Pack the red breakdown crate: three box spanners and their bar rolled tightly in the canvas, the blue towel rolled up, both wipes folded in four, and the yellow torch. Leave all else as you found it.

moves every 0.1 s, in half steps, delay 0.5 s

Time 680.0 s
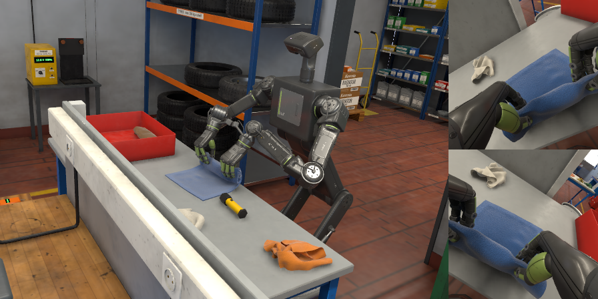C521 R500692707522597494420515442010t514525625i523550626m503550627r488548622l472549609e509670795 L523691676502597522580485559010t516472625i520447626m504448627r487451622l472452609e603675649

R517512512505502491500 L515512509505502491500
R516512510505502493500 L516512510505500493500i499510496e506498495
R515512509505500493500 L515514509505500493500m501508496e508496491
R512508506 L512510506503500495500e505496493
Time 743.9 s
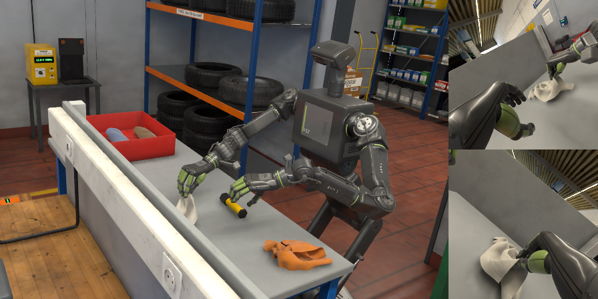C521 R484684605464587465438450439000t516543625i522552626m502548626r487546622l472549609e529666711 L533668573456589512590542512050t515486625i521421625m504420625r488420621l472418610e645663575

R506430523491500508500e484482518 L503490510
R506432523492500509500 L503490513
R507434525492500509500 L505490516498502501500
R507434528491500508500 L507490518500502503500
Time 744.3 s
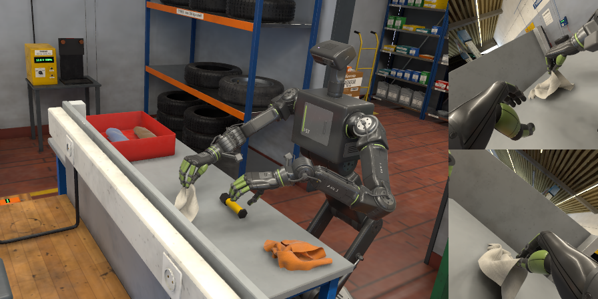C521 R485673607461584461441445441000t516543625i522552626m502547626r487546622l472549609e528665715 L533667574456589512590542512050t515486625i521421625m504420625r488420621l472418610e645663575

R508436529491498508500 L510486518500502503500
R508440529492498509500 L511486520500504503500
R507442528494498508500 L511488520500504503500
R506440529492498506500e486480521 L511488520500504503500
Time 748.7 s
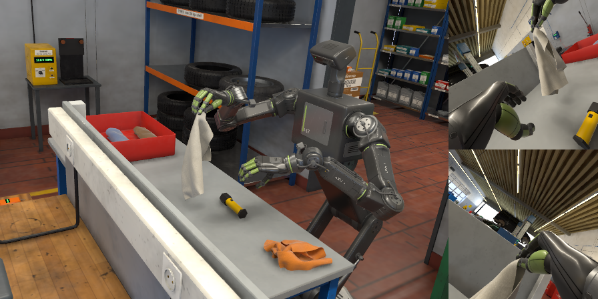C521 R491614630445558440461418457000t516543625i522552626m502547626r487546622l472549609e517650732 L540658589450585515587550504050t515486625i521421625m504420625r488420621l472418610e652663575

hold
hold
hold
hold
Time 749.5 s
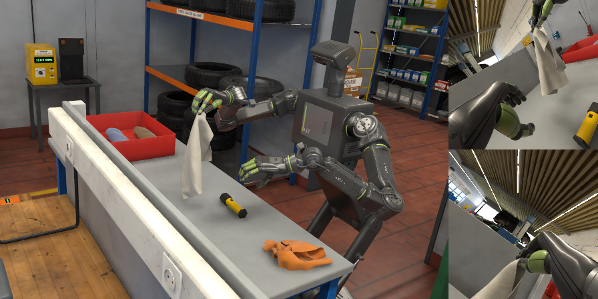C521 R491614630445558440461418457000t516543625i522552626m502547626r487546622l472549609e517650732 L540658589450585515587550504050t515486625i521421625m504420625r488420621l472418610e652663575

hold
L490494513513494500500m500501500r500501500l500501500
L482492525526490500500t500499500
L477490529530488502500t500495500i500503500
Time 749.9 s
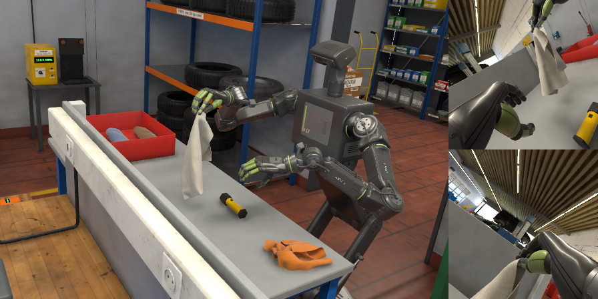C521 R491614630445558440461418457000t516543625i522552626m502547626r487546622l472549609e517650732 L540658589450585515587550504050t515486625i521421625m504420625r488420621l472418610e652663575

L477490529530488502500t500499500i499500500r500501500l500501500
L478492530530488502500t500495500i500503500m500502500r500501500
L478492530530488502500t500500499i500501500m500501500r500502500l500502500
L478492530528488500500i500501500m500502500
L478490530528488500500t500501500
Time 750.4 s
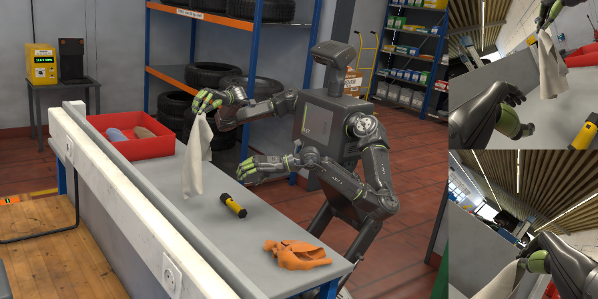C521 R491614630445558440461418457000t516543625i522552626m502547626r487546622l472549609e517650732 L537657593449583523586549514049t515485625i521421625m504421625r488421621l472419610e649665576

L478490530530488502500
L478492530530488502500i500501500r500501500l500501500
L478492530528488500500m500501500
L478492530528488500500t500499500r500502500l500502500
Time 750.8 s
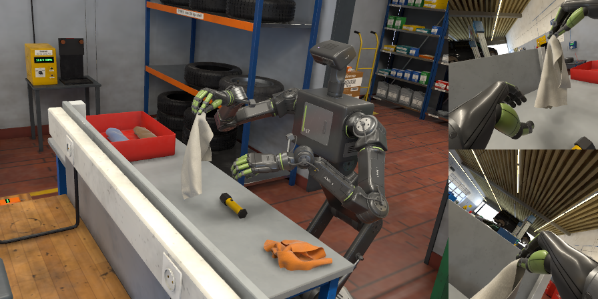C521 R491614630445558440461418457000t516543625i522552626m502547626r487546622l472549609e517650732 L532656599445575537583544533044t515482624i521424625m504422625r488422622l472420610e643671581

L480492529530488502500t500495500i500503500m500502500
L478494530530488502500t500499500i500501500m499500500
L478494530530488502500t500495500i500503500m500501500
L480492532530488502500t500499500i500501500r500501500l500501500
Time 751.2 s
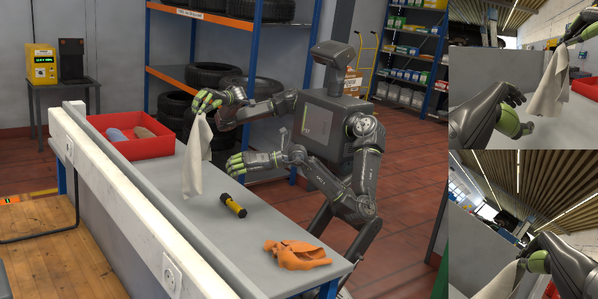C521 R491614630445558440461418457000t516543625i522552626m502547626r487546622l472549609e517650732 L526654606441565548579535549044t515483624i521424625m504423625r488423622l472421610e636676587

L481492531528488500500t500501500i501500500m500501500
L480492529528488500500t500501500i500499500m500502500r500502500l500501500e473514540
L478492530530488502500i500499500e477508532
L480494529527490501500i500501500m500501500e482504522
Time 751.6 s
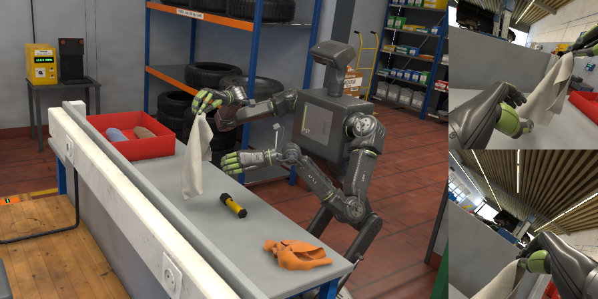C521 R491614631445558440461418457000t516543625i522552626m502547626r487546622l472549609e517650732 L521652613436553556574523563040t515480625i521426625m504425625r488424622l472423610e629682595

L490496519516494500500i500501500e489502512
Le494500502
hold
L503498500500500500500
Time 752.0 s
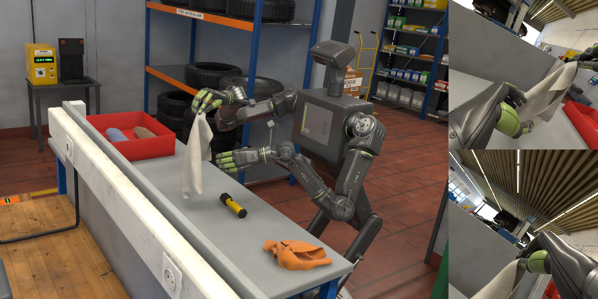C521 R491614631445558440461418457000t516543625i522552626m502547626r487546622l472549609e517650732 L516650619430540560568508573039t515480625i521426625m504426625r488426622l472423610e623686604

L501498502l500501500
L490504510e495494494
L478510520t500498500i500501500e490488488
L471512524t500499500m500501500l500501500e487486487
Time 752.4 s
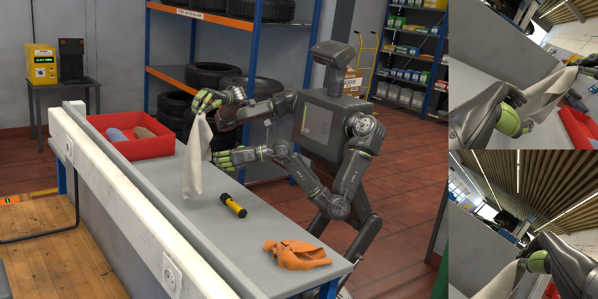C521 R491615631445558440461418457000t516543625i522552626m502547626r487546622l472549609e517650732 L513650623428533561565501576038t515480625i521427625m504427625r488426622l472424610e620687607

L471512524m500501500r500501500e486484489
L474510521e486484489
L475510523t500499500r500503500l500503500e482486491
L478508520t500494499i500503500m500501500e483490498
L481508518t500495500i500505500m500505500r500504500l500503500e486490499
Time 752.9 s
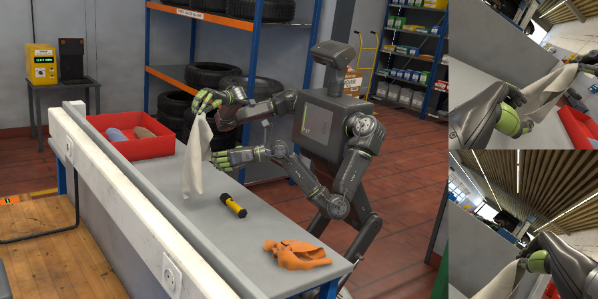C521 R491614631445558440461418457000t516543625i522552626m502547626r487546622l472549609e517650732 L511651624428533561565500576038t515480625i521427625m504427625r488426622l472424610e619686606

L487504513t500495500i500505500r500505500l500504500e489488493
L494502508t500497500i500505500m500505500l500505500e494490492
Lt500496500i500505500m500505500r500505500l500505500e498494494
Lt500496500i500505500m500505500r500505500l500505500
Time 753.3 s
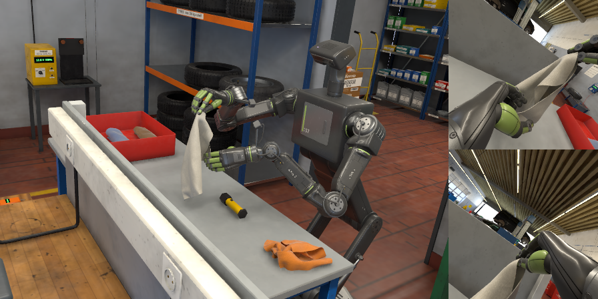C521 R491614631445558440461418457000t516543625i522552626m502547626r487546622l472549609e517650732 L504654629428533561565501576036t515479625i521428625m504428625r488428622l472425610e616682604

Lt500496500i500505500m500505500r500505500l500506500
L503498500t500496500i500505500m500505500r500505500l500506500
Lt500496500i500505500m500505500r500505500l500506500
Lt500496500i500505500m500505500r500505500l500506500
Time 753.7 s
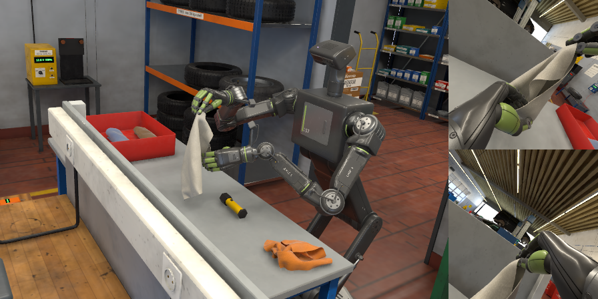C521 R491614631445558440461418457000t516543625i522552626m502547626r487546622l472549609e517650732 L500656632428533561565500576026t515473624i521433625m504432625r488432622l472429610e614680603

Lt500496500i500506500m500505500r500505500l500506500
L503498497t499496500i500506500m500505500r500505500l500506500
Lt499496500i500506500m500505500r500505500l500506499
Lt500495500i500506499m500505500r500505500l500506499
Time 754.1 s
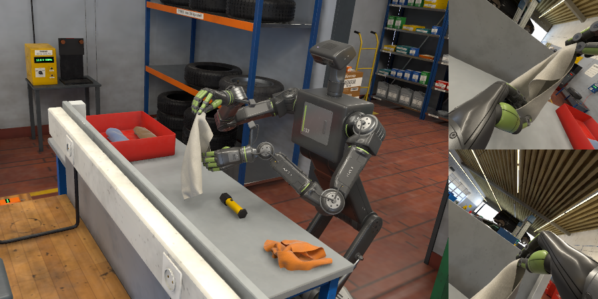C521 R491614631445558440461418457000t516543625i522552626m502547626r487546622l472549609e517650732 L500656632428533561565501576015t515468624i521439626m504438625r488439622l472437610e614680603

L503498500t500495500i500506499m500505500r500505500l500505500
Lt500494500m500506500r500505500
Lt500493499m500502499
Lt502481494i499510496m500506497
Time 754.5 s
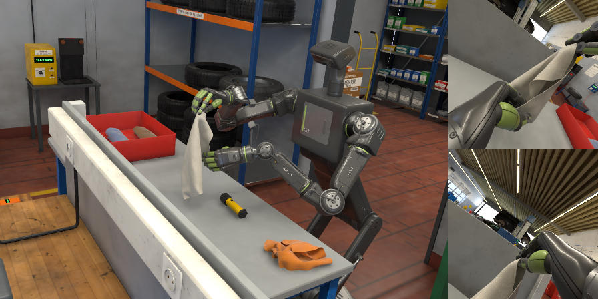C521 R491614631445558440461418457000t516543625i522552626m502547626r487546622l472549609e517650732 L500656632428533561565501576004t515464624i521446626m504444625r488445622l472444610e614680603

Lt504470487i498515493m501509495
Lt504465484i497518492m501511495
L503498500
hold
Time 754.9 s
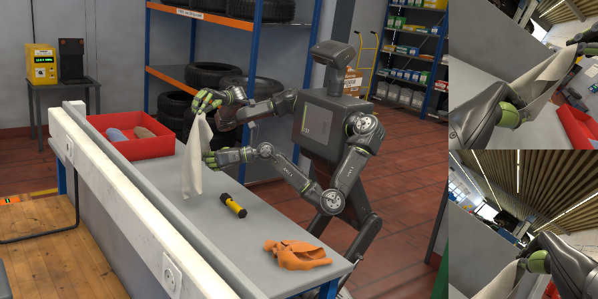C521 R491614631445558440461418457000t516543625i522552626m502547626r487546622l472549609e517650732 L500656632428533561565501576000t515463626i522449626m504449627r488451622l472451610e614680603

hold
hold
hold
hold
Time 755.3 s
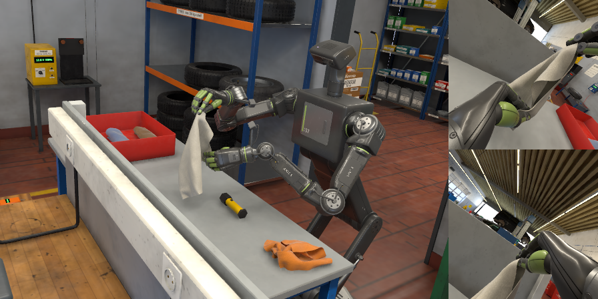C521 R491614631445558440461418457000t516543625i522552626m502547626r487546622l472549609e517650732 L500656632428533561565501576000t514463626i520451625m504450626r488453622l472451610e614680603

hold
hold
hold
hold
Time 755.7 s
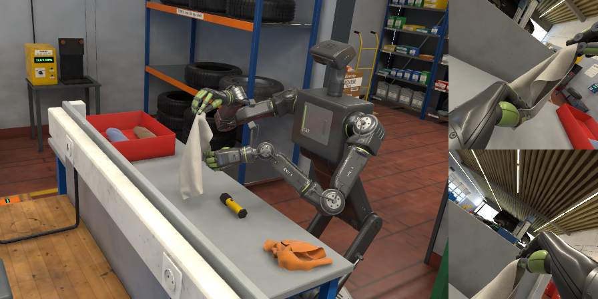C521 R491614631445558440461418457000t516543625i522552626m502547626r487546622l472549609e517650732 L500656632428533561565501576000t515462626i522451625m503451626r488453622l472451610e614680603

hold
hold
hold
hold
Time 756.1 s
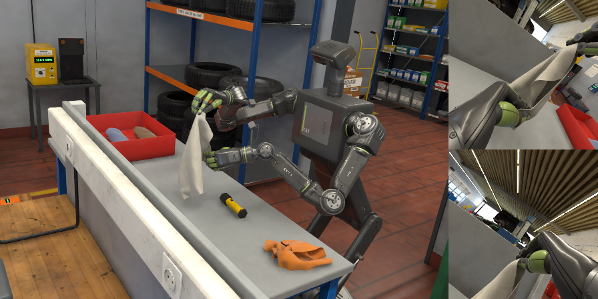C521 R491614631445558440461418457000t516543625i522552626m502547626r487546622l472549609e517650732 L500656632428533561565501576000t515462626i522451625m503451626r488453622l472451610e614680603

hold
R497502513500496497500 L508476491486506499500
R492508525501494492500 L515454483473512499500
R488510530502494490500 L518444480469514497500
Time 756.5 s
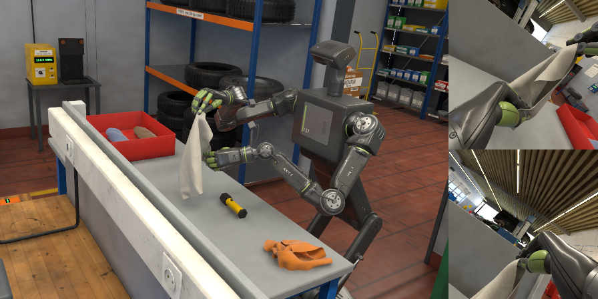C521 R491614631445558440461418457000t516543625i522552626m502547626r487546622l472549609e517650732 L500656632428533561565501576000t515462626i522451625m503451626r488453622l472451610e614680603

R488510530502492490500 L518446480468514495500
R488508530502492490500 L516444479466516497500
R490510529502494490500 L518446480469516497500
R489510527502494490500 L518446480469514497500e496434457
R489510527504494489500 L518448480469514497500
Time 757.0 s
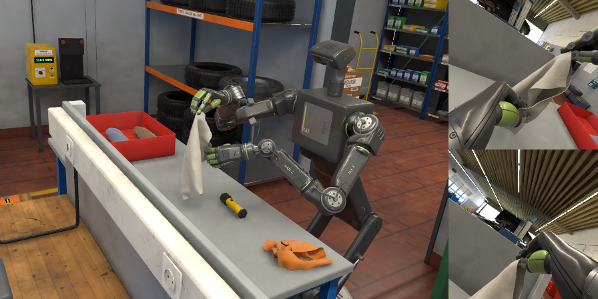C521 R490615632447559439460419457000t516543625i522552626m502547626r487546622l472549609e517650736 L501653631430538560567505574000t515462626i522451625m503451626r488453622l472451610e613675598

R490508526504494489500 L515450483470512498500
R493506523502494490500t503532485 L513456487473510499500
R495504522501494492500t502523490i497486494m502496496r500503500l500503500 L509460492479508499500
R497504518501496492500t500510496i498494497m502500498r500505500l500504500 L506466495482506500500
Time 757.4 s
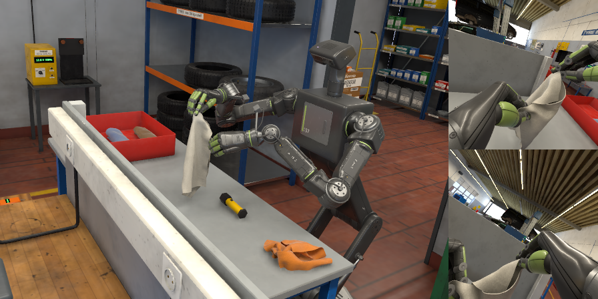C521 R487618639455564438457423453000t516543625i522552626m502547626r487546622l472549609e517649744 L505642626438554556575520563000t515462626i522451625m503451626r488453622l472451610e611662587

R499502514502498493500t500491499i499509500m501512500r500513500l500514500 L504474499483504501500
R500502510502500493500t501495499i501501499m501506500r500506500l501505500 L504478502487500503500
R501500507502500493500t500483499i500512498m502513499r501510500l500512500 L502480506490500503500
R501500507502498493500t500493500i500504499m501505500r500504500l500503500 L501480504490500503500
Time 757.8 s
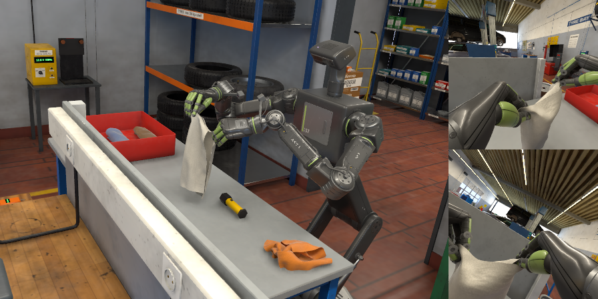C521 R485621645464569437453429449000t516543625i522552626m502547626r487546622l472549609e518647752 L508631622445569547581533548000t515462626i522451625m503451626r488453622l472451610e610650580

R502498509502498493500t500487500i500513500m500513500r500510500l500512500 L501482504490498503500
R503498510501500492500t500495500i500505500m499506500r500508500l500507500 L501480507490498503500
R503502513501500489500t500490500i500510500m500511500r500512500l500512500 L501480507488500504500
R503508516500498487500t500496500i500504500m500504500r500507500l500505500e504492520 L499480508488498504500
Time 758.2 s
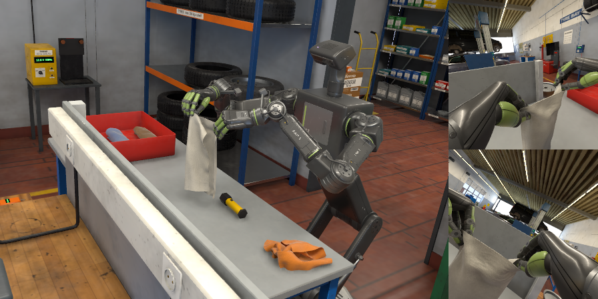C521 R484622648469572437449432447002t515539624i521557626m503555625r487556622l472559609e518646755 L509625621445574539582538542000t515462626i522450625m503451626r488453622l472451610e609644579

R500514523499498486500t500493500i500506500m500507500r500508500l500507500 L498478510488496504500
R498518530496498483500i500504500 L497476513487496503500
R498524535495496478500 L496474514487496503500
R496530539495496475500t500498500l500502500 L496474514488496504500
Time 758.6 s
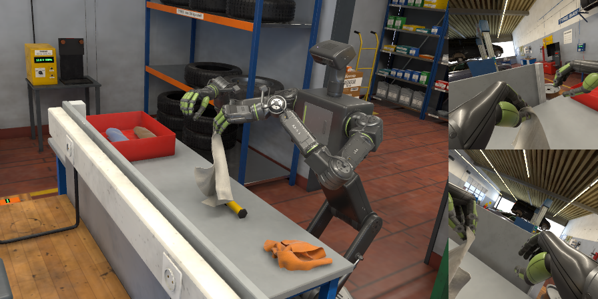C521 R484623650474574438446436446025t515527624i521567625m504567625r487565622l472568610e518644757 L508621622444576533581543539000t515462626i522450625m503451626r488453622l472451610e607641580

R496532542494498474500 L497474515487496506500
R497534544494498474500t500499500i500501500m500501500r500501500 L495474517485496504500
R498534545494498474500 L495472517485496504500
R498534545494498474500t500499500l500501500 L494472515487494506500
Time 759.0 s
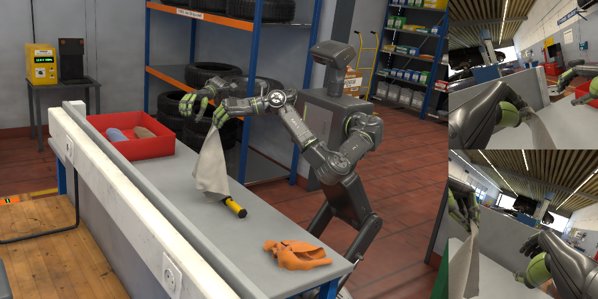C521 R484626655483576437440442446038t515520624i521573625m504574625r487574622l472576610e520644762 L507617624441577525579549536000t515462626i522450625m503451626r488453622l472451610e604637581

R497534544494496474500 L496472514487494506500e485472510
R497534541494496474500i500501500m500501500r500501500e522498534 L497474515485496504500
R498534542493496472500 L496474514485496504500
R497530544491498474500t500499500l500501500 L495470517487496506500
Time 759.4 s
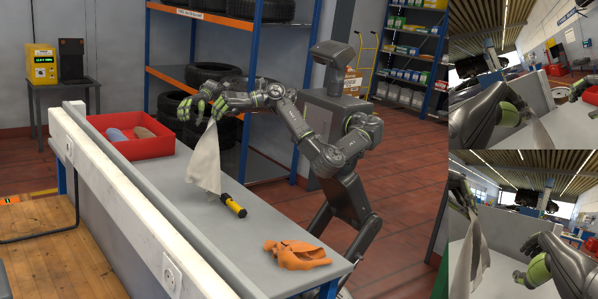C521 R483633664500575433430452447041t515519624i521575625m504575625r487576622l472578610e525644772 L505612627438577515576555534000t515462626i522450625m503451626r488453622l472451610e599632584

R498538545494498474500 L494476515488494504500
R500532541495498475500 L496476514488494504500
R502518524497498484500 L499484508
R502504506 L503492503497500503500
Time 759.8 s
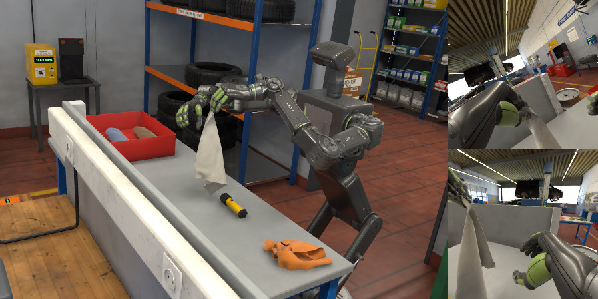C521 R482641674516570430423465447043t515518624i521576625m504576625r487576622l472578610e530644781 L503607630435576504573561530000t515462626i522450625m503451626r488453622l472451610e596626586

hold
L505498496500500500500
hold
hold
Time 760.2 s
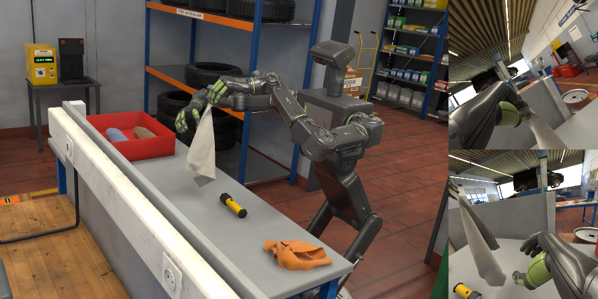C521 R482648683528562427418476448044t515517624i521577625m504577625r487577622l472579610e535643787 L502602633433574495570566527000t515462626i522450625m503451626r488453622l472451610e592621590

hold
R504496499
hold
hold
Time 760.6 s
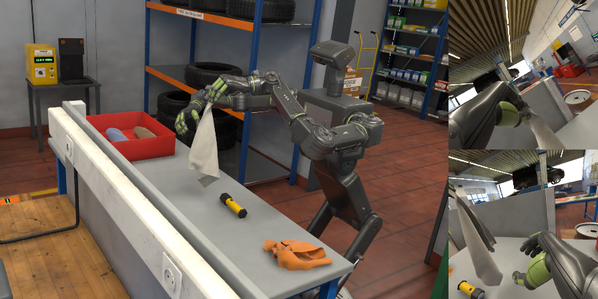C521 R482649684532560427418479447044t515517624i521577625m504577625r487577622l472579610e535643788 L501600633432573493569567526000t515462626i522450625m503451626r488453622l472451610e592620590

hold
R504498499
hold
hold
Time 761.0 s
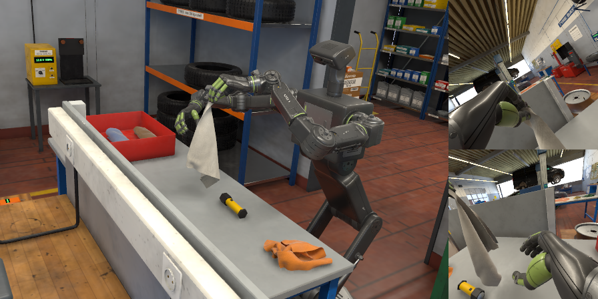C521 R482649685532560427418479447044t515517624i521577625m504577625r487577622l472579610e535643788 L501600633432573493570567526000t515462626i522450625m503451626r488453622l472451610e592620590

L506496501
hold
hold
hold
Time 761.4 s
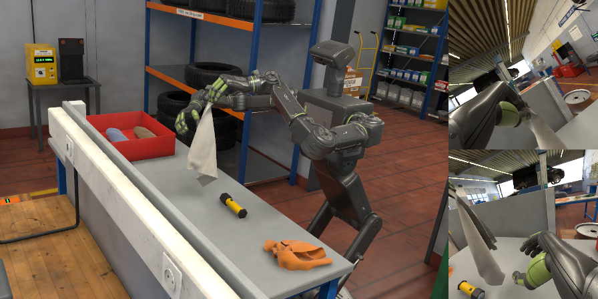C521 R482649684532560427418479447044t515517624i521577625m504577625r487577622l472579610e535643788 L501600633432573493570567526000t515462626i522450625m503451626r488453622l472451610e592620590

hold
hold
hold
hold
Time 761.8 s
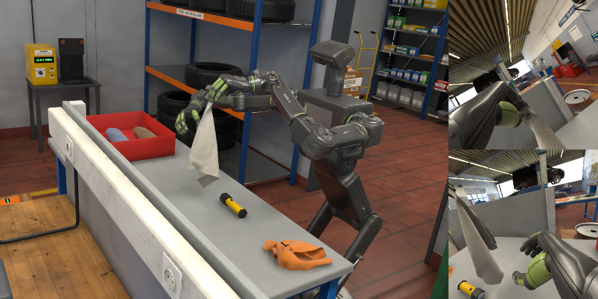C521 R482649684532560427418479447044t515517624i521577625m504577625r487577622l472579610e535643788 L501600633432573493570567526000t515462626i522450625m503451626r488453622l472451610e592620590

hold
hold
hold
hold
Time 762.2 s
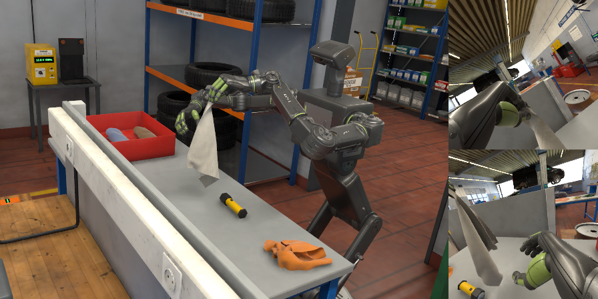C521 R482649684532560427418479447044t515517624i521577625m504577625r487577622l472579610e535643788 L501600634432573493570567526000t515462626i522450625m503451626r488453622l472451610e592620590

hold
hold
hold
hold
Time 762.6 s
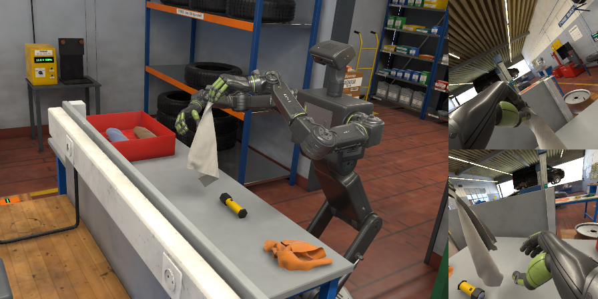C521 R482649684532560427418479447044t515517624i521577625m504577625r487577622l472579610e535643788 L501600634432573493570567526000t515462626i522450625m503451626r488453622l472451610e592620590

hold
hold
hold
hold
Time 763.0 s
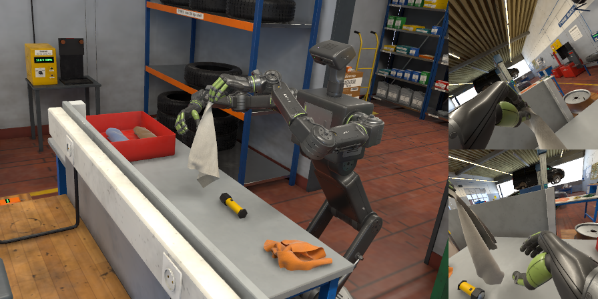C521 R482649684532560427418479447044t515517624i521577625m504577625r487577622l472579610e535643788 L501600634432573493570567526000t515462626i522450625m503451626r488453622l472451610e592620590

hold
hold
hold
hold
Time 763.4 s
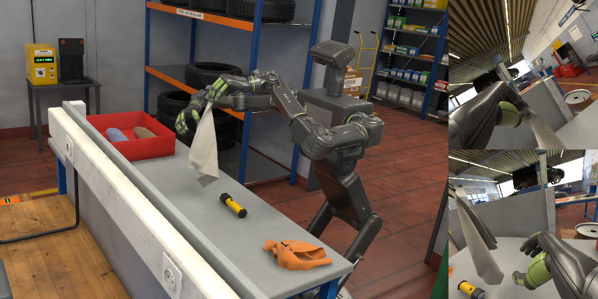C521 R482649684532560427418479447044t515517624i521577625m504577625r487577622l472579610e535643788 L501600634432573493570567526000t515462626i522450625m503451626r488453622l472451610e592620590

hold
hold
R501500473495498491500t500501500r500499500l500499500
R501502448489498483500t501506500i500498500m500499500r500498500l500497500
